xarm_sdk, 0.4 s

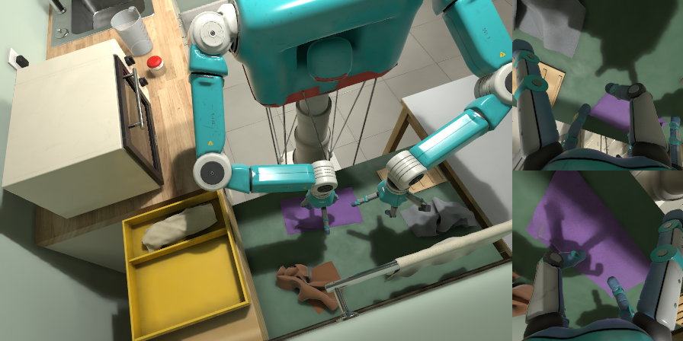R 337 -98 813, -1 1 -100, 9 100 1, 49, tips 0 -31 123, 96 0 109, 0 31 123, -94 0 110. L 410 84 859, 4 -1 -100, 97 -24 4, 34, tips 0 24 123, 96 0 109, 0 -24 123, -96 0 109. Base. Camera 670 -264 1773, -48 0 -88, 25 96 -14
right.set_servo_cartesian([337.1, -97.6, 813.0, 179.7, -0.4, 175.0])
right.set_gripper_position(328)
right.move_thumb(0.0, -31.4, 123.2)
right.move_index(96.1, 0.0, 108.6)
right.move_middle(0.0, 30.7, 122.8)
right.move_ring(-94.4, 0.0, 110.2)
left.set_servo_cartesian([409.9, 84.4, 858.8, 177.9, -0.2, 75.9])
left.set_gripper_position(232)
left.move_thumb(0.0, 23.7, 123.0)
left.move_index(95.7, 0.0, 109.1)
left.move_middle(0.0, -24.1, 122.8)
left.move_ring(-96.2, 0.0, 108.6)
base.move(0.0, 0.0, 0.0)

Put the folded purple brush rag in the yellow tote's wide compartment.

right.set_servo_cartesian([334.5, -89.1, 775.4, 179.8, -0.2, 173.6])
right.set_gripper_position(337)
right.move_thumb(0.0, -32.2, 123.1)
right.move_index(96.6, 0.0, 108.9)
right.move_middle(0.0, 31.6, 122.8)
right.move_ring(-97.5, 0.0, 107.2)
left.move_thumb(0.0, 24.6, 122.8)
left.move_index(96.7, 0.0, 108.5)
left.move_middle(0.0, -24.0, 122.9)
left.move_ring(-96.5, 0.0, 108.8)
